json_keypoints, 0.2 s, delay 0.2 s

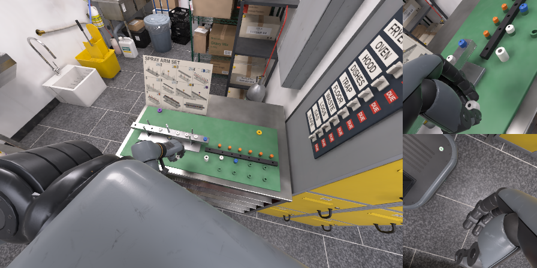R 13 -338 702, -78 0 -62, 62 1 -78, 32, tips 17 23 124, 26 71 125, 6 71 124, -15 71 121. L 297 276 975, 0 0 -100, -98 18 0, 11, tips 17 -32 123, 25 -60 125, 6 -61 124, -14 -43 56. Base. Head 31 57. Camera 109 35 1618, 47 27 -84, 51 -86 0
{"right": {"points": [106.9, -337.7, 776.5, -2.9, -337.9, 721.7, 29.3, -337.5, 681.4], "thumb": [17.0, 22.7, 123.9], "index": [25.7, 70.9, 124.7], "middle": [5.6, 70.7, 124.2], "ring": [-14.7, 71.1, 121.2]}, "left": {"points": [296.5, 275.5, 1095.1, 281.2, 278.5, 975.1, 311.9, 272.7, 975.2], "thumb": [16.6, -32.5, 122.8], "index": [24.7, -59.8, 124.6], "middle": [5.6, -60.7, 124.3], "ring": [-13.6, -42.8, 56.2]}, "base": [0.0, 0.0, 0.000], "head": [0.533, 1.001]}

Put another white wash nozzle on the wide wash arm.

{"right": {"points": [107.1, -337.5, 776.6, -2.6, -337.8, 721.6, 29.3, -337.4, 681.7], "index": [25.7, 70.7, 123.9], "middle": [5.6, 70.0, 124.7], "ring": [-15.0, 71.0, 121.3]}, "left": {"points": [303.6, 370.0, 1111.3, 293.5, 371.2, 991.4, 313.5, 369.3, 991.3], "thumb": [17.5, -46.4, 118.8], "index": [23.7, -52.9, 122.4], "middle": [5.6, -53.8, 121.3], "ring": [-13.4, -42.5, 56.5]}}
